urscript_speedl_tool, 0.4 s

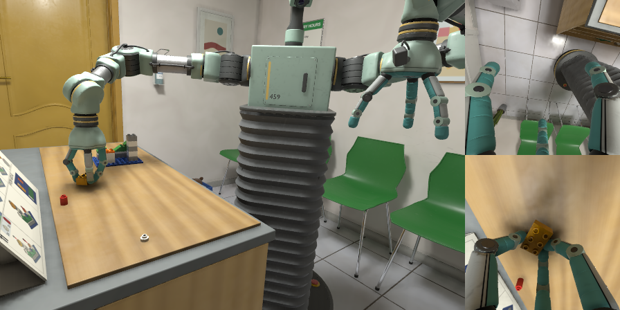R -389 268 734, 0 100 0, 100 0 -7, 20, tips 0 -37 147, 6 5 145, -6 5 145. L 325 49 526, 0 100 0, -97 0 22, 142, tips 0 82 147, 71 -41 147, -71 -41 147. Base. Camera 298, 1 23 97, 100 -6 0

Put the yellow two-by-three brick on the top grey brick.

speedl(in_tool([0.173, 0.010, -0.148, 0.00, 0.00, -0.37]), a=5) # right
rq_move(246) # right
set_thumb([0.000, 0.000, 0.003]) # right
set_index([-0.003, 0.000, 0.000]) # right
set_middle([0.000, 0.000, 0.000]) # right
speedl(in_tool([0.000, 0.000, 0.000, 0.00, 0.00, 0.00]), a=5) # left
rq_move(0) # left
set_thumb([0.000, 0.000, 0.000]) # left
set_index([0.000, 0.000, 0.000]) # left
set_middle([0.000, 0.000, 0.000]) # left
set_base([0.000, 0.000, 0.000])
